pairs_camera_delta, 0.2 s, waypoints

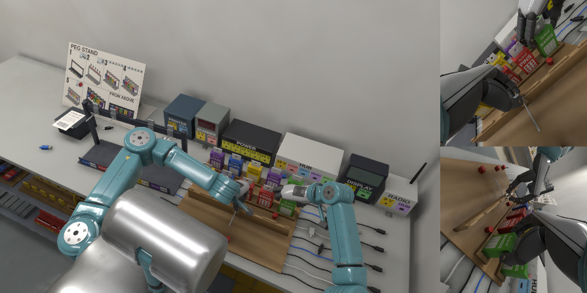R 235 187 1058, 5 39 92, -92 -34 20, 56, tips 15 11 125, 21 82 126, 4 82 126. L 63 199 1056, -5 71 70, -45 61 -65, 11, tips 16 -34 124, 21 -59 125, 4 -60 125. Base. Camera 948, 5 -71 -70

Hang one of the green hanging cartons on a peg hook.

R: position x=+0 y=+0 z=+0 thumb thumb_x=+0 thumb_y=+0 thumb_z=+0 index index_x=+0 index_y=-1 index_z=+0 middle middle_x=+0 middle_y=+0 middle_z=+0 | L: position x=+0 y=+0 z=+0 grip=-7 thumb thumb_x=-1 thumb_y=-4 thumb_z=+0 index index_x=+0 index_y=+5 index_z=+0 middle middle_x=+0 middle_y=+5 middle_z=+0 | base forward=+0 left=+0 turn_left=+0.0
